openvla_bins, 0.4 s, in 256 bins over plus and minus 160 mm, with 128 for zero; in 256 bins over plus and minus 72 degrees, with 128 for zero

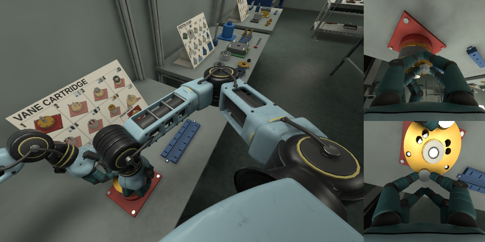R -123 192 440, 0 65 76, 20 -75 63, 17, tips 19 -16 130, 19 17 130, -19 6 130, -19 -4 131. L -234 166 475, 46 51 73, -17 -75 64, 0, tips 19 3 130, 19 -6 131, -19 -16 131, -19 18 131. Base. Camera 574, 0 -65 -76

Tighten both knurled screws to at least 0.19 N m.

128 128 128 128 128 128 6 128 128 128 128 128 128 128 128 128 128 128 128 128 126 130 128 142 144 0 128 128 128 128 128 128 128 128 128 128 128 128 128 128 128
